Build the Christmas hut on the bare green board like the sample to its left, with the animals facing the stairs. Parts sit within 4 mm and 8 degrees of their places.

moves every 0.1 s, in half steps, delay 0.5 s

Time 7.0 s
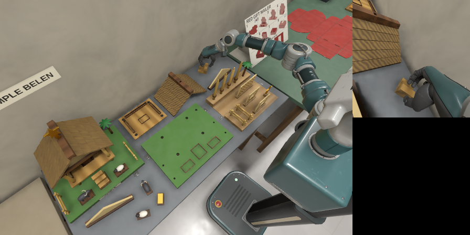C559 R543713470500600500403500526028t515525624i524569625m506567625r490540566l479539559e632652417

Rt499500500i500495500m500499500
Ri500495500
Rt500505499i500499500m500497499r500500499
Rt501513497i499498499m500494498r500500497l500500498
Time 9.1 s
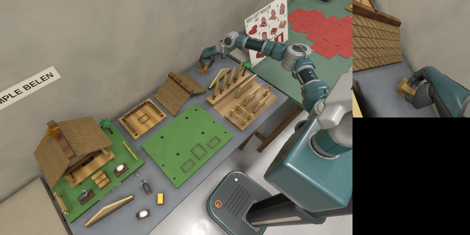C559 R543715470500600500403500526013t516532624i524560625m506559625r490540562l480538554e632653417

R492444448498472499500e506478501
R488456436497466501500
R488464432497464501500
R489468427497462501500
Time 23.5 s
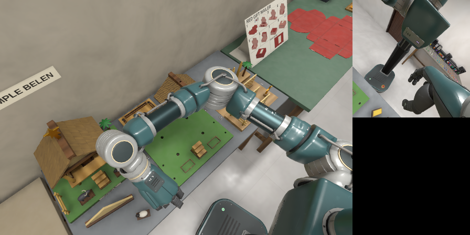C559 R491644272500600498581499442047t515515624i524577626m506577626r490540566l479539559e529609338

hold
hold
R493508493500506500500 B500500500
R485518493501514498500
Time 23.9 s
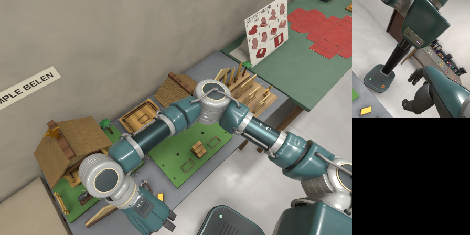C559 R488644263500600498583499444047t515515624i524577626m506577626r490540566l479539559e524609329

R473532495501524498500
R461542495501534498500
R454548495500538500500
R453550497500540500500e497524501
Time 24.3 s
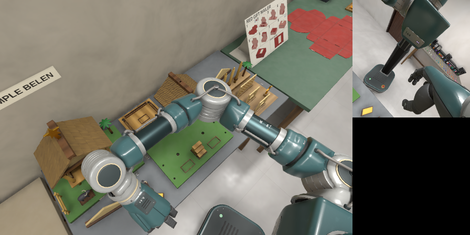C559 R488644264500600498582499443047t515515624i524577626m506577626r490540566l479539559e524609329

R452552501502540501500e500522500
R452554505502540501500e497522498
R451552510503538502500e500518500
R455550512503534502500
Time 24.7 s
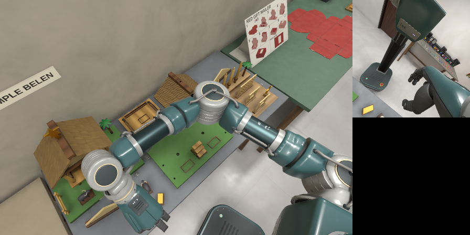C559 R483650263501600498572498431047t515515624i524577626m506577626r490540566l479539559e524613329

R466550509503526502500
R480554506502516501500
R492572502501508503500
R498594499e501548494
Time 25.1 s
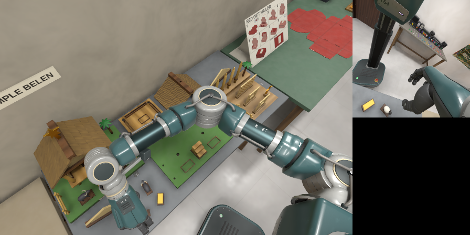C559 R472661263501600498550498413047t515515624i524577626m506577626r490540566l479539559e524618329

R501610498e500552488
R501610498e499556483
R502602497e500556481
R504586498e499544483
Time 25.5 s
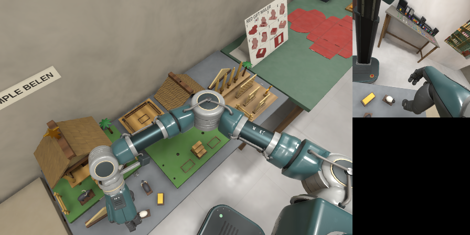C559 R465672266500600500532500405047t515515624i524577626m506577626r490540566l479539559e524622328

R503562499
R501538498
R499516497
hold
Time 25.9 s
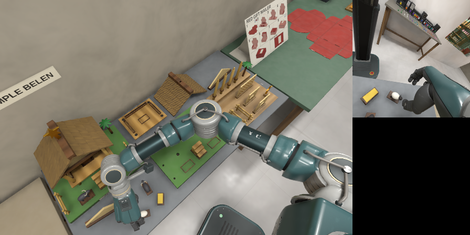C559 R464693266500600500531500405047t515515624i524577626m506577626r490540566l479539559e524633327

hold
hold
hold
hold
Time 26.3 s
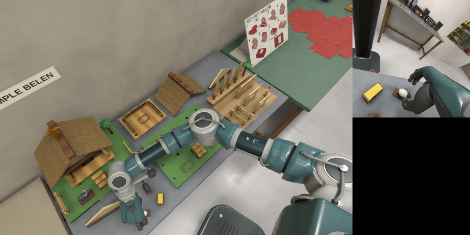C559 R464707266500600500531500405047t515515624i524577626m506577626r490540566l479539559e524640324

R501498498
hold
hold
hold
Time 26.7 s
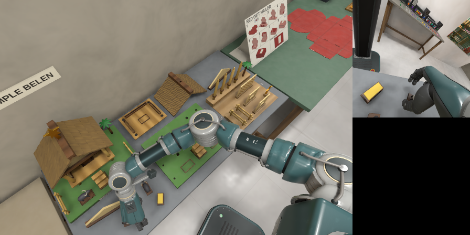C559 R464708266499600500531500405047t515515624i524577626m506577626r490540566l479539559e524641324

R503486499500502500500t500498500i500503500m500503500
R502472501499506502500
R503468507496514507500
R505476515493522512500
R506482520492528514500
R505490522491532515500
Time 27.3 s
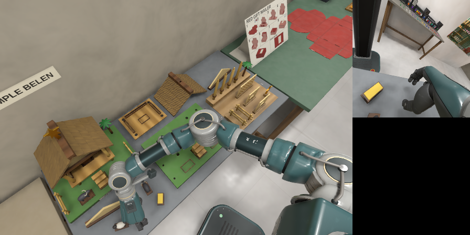C559 R464707266499600500531500405047t515515624i524577626m506577626r490540566l479539559e524640324

R506494520491532515500e555506548
R506498520489532517500e554504545
R505498519491532518500e553506540
R505498519492532516500e553508535
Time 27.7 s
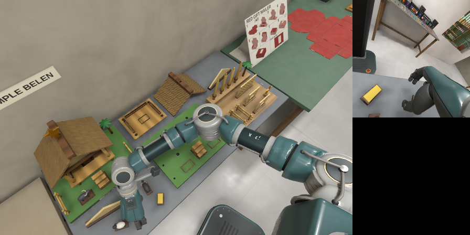C559 R464702268495600497522498402051t515514624i524580626m506580626r490540566l479539559e529639330

R506498518492532516500e551504532
R507500519494532517500
R506500520494532517500
R505498519496532518500
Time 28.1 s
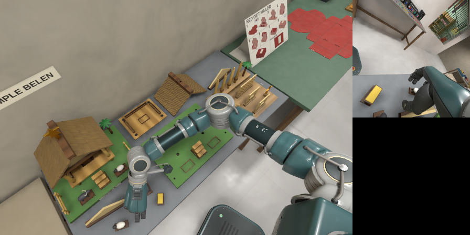C559 R465700273483598493499492400052t515514624i524580626m506580626r490540566l479539559e540640341

R506498518496532518500
R505498515497532520500
R507500516497530520500
R506500513499530521500
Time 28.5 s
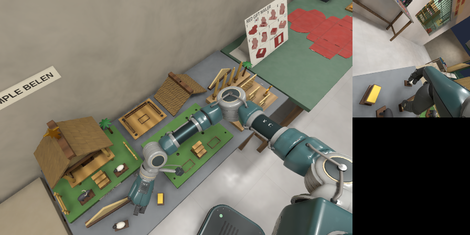C559 R465700277469595493478485404052t515514624i524580626m506580626r490540566l479539559e550640348

R505498515500532519500
R504500517500534519500
R503504518502532520500
R504508517502530520500
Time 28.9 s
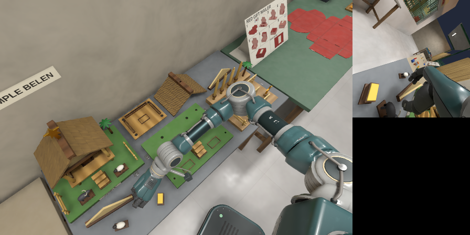C559 R466699282456590498458478412052t515514624i524580626m506580626r490540566l479539559e559640352

R503514514502526515500
R503520511502522513500
R500522504502514508500
R500524500
